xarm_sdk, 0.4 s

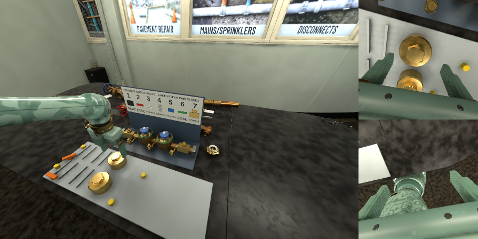R 339 -285 408, 0 -1 -100, -25 -97 0, 110. L 529 306 94, -1 1 -100, -22 -98 -1, 85. Base. Head 6 36. Camera 216 9 500, 80 8 -59, 10 -100 0
right.set_servo_cartesian([339.4, -285.1, 407.5, 179.7, -0.2, -14.7])
right.set_gripper_position(850)
left.set_servo_cartesian([528.8, 306.0, 94.0, -179.4, 0.5, -12.4])
left.set_gripper_position(660)
base.move(0.0, 0.0, 0.0)
head.move(5.7, 36.0)

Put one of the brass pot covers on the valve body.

right.set_servo_cartesian([339.3, -285.2, 407.5, 179.7, -0.2, -14.7])
left.set_servo_cartesian([529.7, 308.4, 89.6, -179.6, 0.5, -12.6])
base.move(0.1, -0.1, 0.0)
